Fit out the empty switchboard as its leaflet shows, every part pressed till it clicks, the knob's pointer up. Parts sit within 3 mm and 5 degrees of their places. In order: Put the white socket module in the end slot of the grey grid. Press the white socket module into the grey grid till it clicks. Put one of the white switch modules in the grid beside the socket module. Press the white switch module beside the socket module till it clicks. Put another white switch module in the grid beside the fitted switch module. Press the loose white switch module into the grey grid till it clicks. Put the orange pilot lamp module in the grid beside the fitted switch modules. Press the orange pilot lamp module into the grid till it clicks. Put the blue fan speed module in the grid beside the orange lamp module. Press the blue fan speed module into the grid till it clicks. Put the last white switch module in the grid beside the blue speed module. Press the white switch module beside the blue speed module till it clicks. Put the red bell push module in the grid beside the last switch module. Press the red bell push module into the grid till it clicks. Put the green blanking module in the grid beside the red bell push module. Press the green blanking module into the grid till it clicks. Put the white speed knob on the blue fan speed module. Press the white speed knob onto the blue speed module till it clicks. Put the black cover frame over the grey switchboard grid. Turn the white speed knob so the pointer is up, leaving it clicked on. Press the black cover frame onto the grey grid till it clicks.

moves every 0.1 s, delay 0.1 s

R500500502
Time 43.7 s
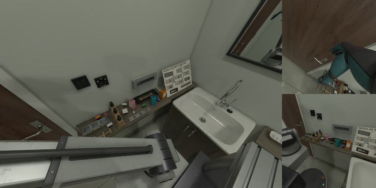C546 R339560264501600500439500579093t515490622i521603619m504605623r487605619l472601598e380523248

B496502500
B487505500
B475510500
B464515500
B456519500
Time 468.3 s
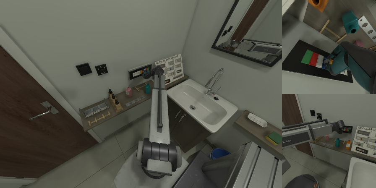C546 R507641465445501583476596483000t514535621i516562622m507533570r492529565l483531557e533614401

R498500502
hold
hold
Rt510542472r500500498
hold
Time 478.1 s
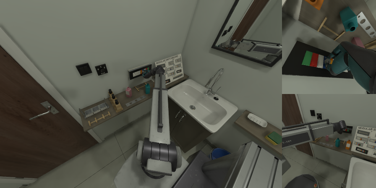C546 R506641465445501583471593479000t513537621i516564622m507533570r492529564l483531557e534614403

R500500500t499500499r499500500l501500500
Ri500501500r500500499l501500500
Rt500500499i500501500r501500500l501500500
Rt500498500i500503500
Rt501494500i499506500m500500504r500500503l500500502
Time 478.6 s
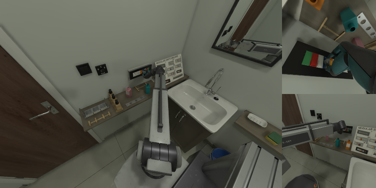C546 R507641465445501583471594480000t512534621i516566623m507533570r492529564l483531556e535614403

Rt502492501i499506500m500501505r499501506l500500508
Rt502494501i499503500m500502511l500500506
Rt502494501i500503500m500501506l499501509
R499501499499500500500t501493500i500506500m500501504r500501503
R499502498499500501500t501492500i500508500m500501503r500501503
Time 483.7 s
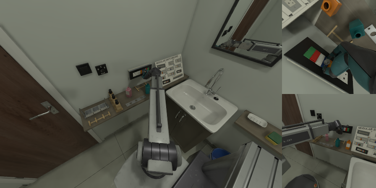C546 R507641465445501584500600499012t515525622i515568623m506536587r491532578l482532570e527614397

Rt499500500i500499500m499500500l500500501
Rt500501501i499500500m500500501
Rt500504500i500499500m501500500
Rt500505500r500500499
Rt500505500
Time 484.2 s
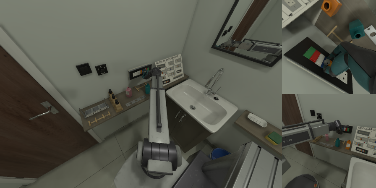C546 R507641465445501583500600499007t515529622i515565623m506536587r491531579l482532571e528614397

Rt500504500
Rt500501500i500499500
Rt501512495i502487497m500499498r500500498l501500499
Rt502523489i504475492m500498496r500499496l502499496
Rt504530484i506468487m500498496r500499496
Rm500498496r500499496l502499496
Rm500498496r500499496l502500496
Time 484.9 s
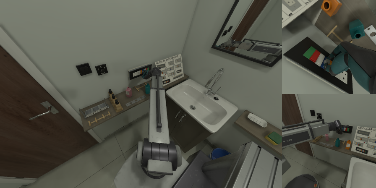C546 R506641465445501583500600498000t515534621i516562622m507535583r492530575l483531567e527614397

Rt504529486m500499496r500499496l501499496
Rm500499496r500499496l501499496
Rm500499496r500499496l501500496
Rm500499496r500499496
Rm500499496r500499496
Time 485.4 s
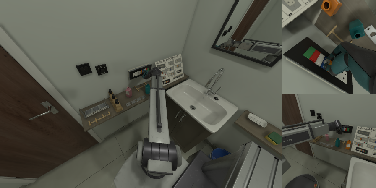C546 R506641465445501583500600498000t515534621i516562622m507532577r492529570l484530560e528614397

Rm500499496r500499496l500500498
hold
Rm500500497r500500497l500501499
R500500500
R500500499
R501500498m500501498r500501498
R502500497
hold
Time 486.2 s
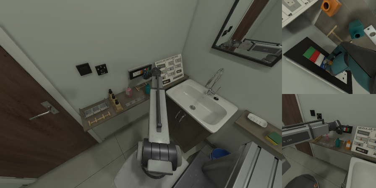C546 R507641464445501583500600499000t515535621i516562622m507532571r492528565l483531557e528614396

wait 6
R500500500
R499500501t504522490i504477492
Rt501508497i501492498r500500499
Rt500499500i500501500r500499500
Rr499500500
Rr500500499
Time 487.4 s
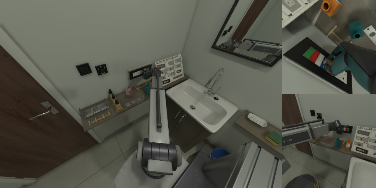C546 R507641464445501583500600499000t515533621i516563622m507533570r492528565l483531557e528614396

Rt500500499i501500500r500500499
Rt500498500i500502500
Rt500494500i499506500m500500504r500500503l500499504
Rt500493500i499508500m500501505l499500505
Ri499506500m500502511r499502507l499501509
Rt501496501i500504501m500501506r499502506l500501508
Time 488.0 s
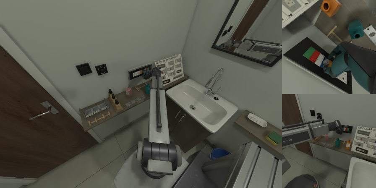C546 R507641464445501583500600499011t514526621i515571622m507533574r492528568l483531560e528614396

R502500497t501494501i500506501m500500507r500501505l500501505
R504500493t500496500i500504500m499501506r500501503
R505500491t500494500i500506500r500501503l500501502
R505500492t500492500i500508500l500501502
R503500496t500490500i500510499m500501502l500500504
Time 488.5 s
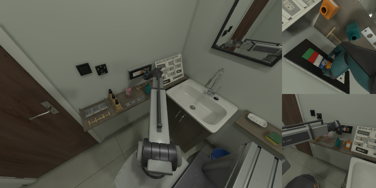C546 R508641461445501583500600499023t515519622i515579623m506535585r492531576l482532567e529614394

Ri500506499m500502502l500500503
Ri500502500
Ri500499500m500501501
hold
Rt500494501i500507498m500503504r499501501
Rt500478501i501524493m498521520r498509515l499502506
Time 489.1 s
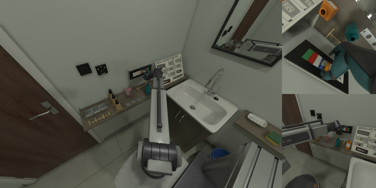C546 R509641461445501583500600499036t515510622i515585623m506537587r492531578l482532570e530614393

Rt499464494i504535485m497558528r495539535l494521526
Rt498463484i506534480m498578515r495580528l487556530
Rt498475483i504519486m500567498r498588504l488580506
Rt501488488i502511490m501540488l491568482
Rm501519491l498534480
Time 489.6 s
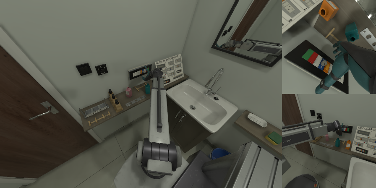C546 R509641461445501583500600499093t513467611i520626603m503614612r486606613l470586603e530614393

Rt502498498m500508495r501508494l500513486
R499500501t501501500i500497502m500499501r500499501l503498502
R499500506500501500500t500505503i500493506m500493506r500494505l504493507
R499501511499502499500t500509506i500490509m500490509r500491508l503491510
R499501513499503499500t500508508i501489509m500489509r500490509l502491508
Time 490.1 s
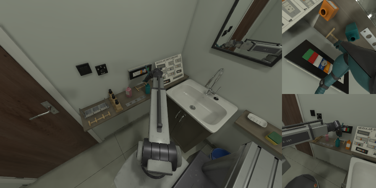C546 R509641461445501584500600499093t515465606i521627602m504628606r487628603l470617585e529614393

R499500511t500511508i500489508m500489508r500490508l501493506
R499500507t500511506i500489507m500490507r500489508l500497503
Rt500511505i500496503m500496503r500495503l500498502
Rt500507503i500497502m500497502r500496503
Rt500501502i500499500m500499500r500498501
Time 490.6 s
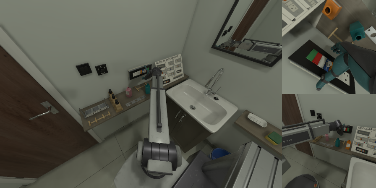C546 R509641466447502585501600498093t515481618i521611614m504613618r487613615l472608594e528613397

Rt500504502i500494503m500495502
Rt500495497i500499501m500499501
Rt500499498
Rt500508501i500500499m500501500
Rt500522505i500493502m500496501
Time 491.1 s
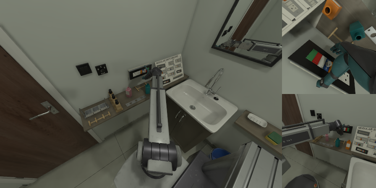C546 R509641466447502585501600498093t515482618i521609616m504611620r488611616l472607594e528613397

Rt500499499i500501500m500501500
R499500501t500498499i500501500m500499500r500499501l500499501
R497501505499501499500t500489497i500505498m500501500r500500501
R494501509t500495499i500501500r500498501l500498501
R493501510t500504501i500497501m500498500
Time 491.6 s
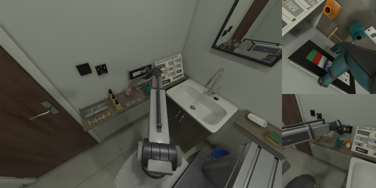C546 R509641466448503585501600497093t515489620i521609616m504610620r488611617l472606595e528613398

R494500509t500499500i500501500m500499500r500499500
R495500507t500499500i500501500m500501500
R496500505t500510502i500496502m500498501
Rt500499500i500499501m500501500
Ri500499500m500500501
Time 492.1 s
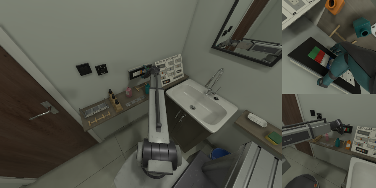C546 R506642470448503586502600497093t515489620i521608616m504609620r488610617l472605596e525613402

Ri500500501m500500501r500499501l500499501
Ri500495502m500496502r500496502l500496503
Ri500492503m500492502r500492502l500494504
Ri500495502m500490501r500490501l500493504
Rm500496501l500498501
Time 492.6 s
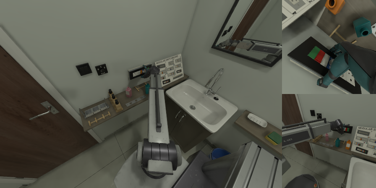C546 R506642471448503586501600497093t515487620i521603619m504605622r488605619l472601598e525613402

Ri500503499m500496500r500498500
Rt500505501i500499500m500498500r500497501l500499500
Rt500521503i500491502m500493500r500495501l500498501
Rt501539502i500482504m500488501r500493501
Rt502549497i499476504m500484501r500491502l500499501
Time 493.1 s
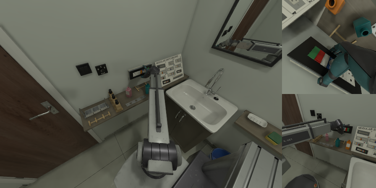C546 R506642471448503586502600497093t515492621i521601620m504599623r488600619l472597600e525613402

Ri499476503r500490502
Rt503552495i499471503m500480499l500497501
Rr501491502l500496502
Rt503552494i500472503
Ri500473503
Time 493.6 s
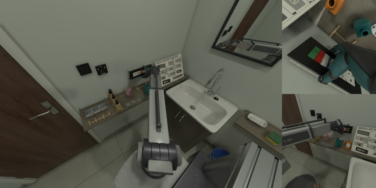C546 R506642470448503586502600497090t515494622i521600620m504598623r487599620l472594602e525613402

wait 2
R498500503
R497500504
R495500506
R494500509
R493500510
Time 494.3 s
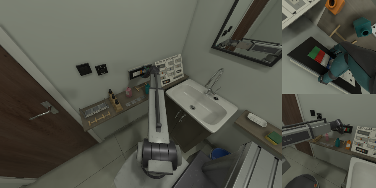C546 R506642471448504586502600497090t515495622i521600620m504598623r488599620l472593603e525613403

R492500511t503553493r500493501
R493500511
R493500510501500501500
R496500505
R499500501
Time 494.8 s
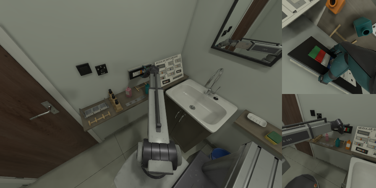C546 R507641472448505586502600496089t515496622i521601620m504598623r487600619l472593603e526613404

R501500498
R502500496
R502500496
hold
hold
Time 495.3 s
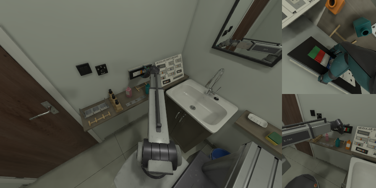C546 R506642470448504586502600496089t515495623i521600620m504599623r487600619l472593603e525613402

R500500499
R499501501t501540498i499480503m500486500r500494501
Rt500514502i500493502m500495501r500498500
Rt500499500i500501500m500501500r500501500
Rl500501500
Ri500501499m500501500r500501500
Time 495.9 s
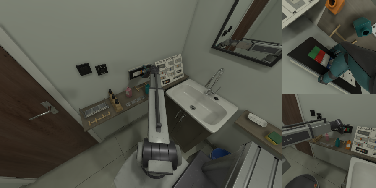C546 R506642471448504586502600497093t515493622i521602620m504599623r487600619l472593603e525613403

Rt500501500i500501499m500501500r500501500l500502499
Rt500499499i500505497m500503500r500503500l500503499
Rt501498499i500504497m500503500r500504500l500503499
Rt501497499i500502499r500502500
R499500501t500498499i500498500r500501500
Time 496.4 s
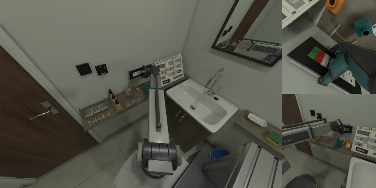C546 R506642471448503586501600497093t515490621i521606617m504603623r487605619l472596601e525613402

R500500499i500499500m500503499r500502500l500502499
R507500489t499497499i500502499m500507498r500506498l500506497
R515498477m500506498l501506496
R522493466t500497499
R525489461l500504497
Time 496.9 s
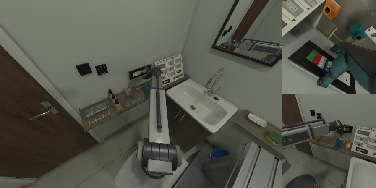C546 R510641464448503586501600497093t515486620i521607617m504609621r487610617l472602598e528613397

R522491467l499504497
R515494477
R507498489
hold
hold
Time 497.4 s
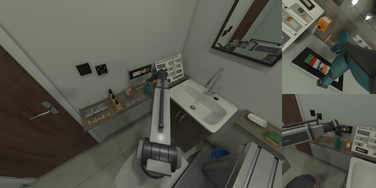C546 R519638451448503585501600497093t515485619i521608617m504610621r487611617l471606595e535610383

R499500501
hold
hold
hold
hold
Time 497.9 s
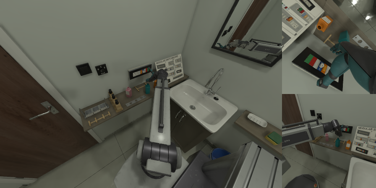C546 R519638451448503585501600497093t515485619i521608617m504610621r487611617l471606595e536610383

hold
hold
hold
hold
hold
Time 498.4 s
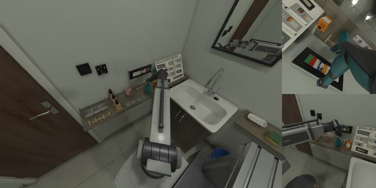C546 R519638451448503585501600497093t515485619i521608617m504610621r487611617l471606595e536610383

done
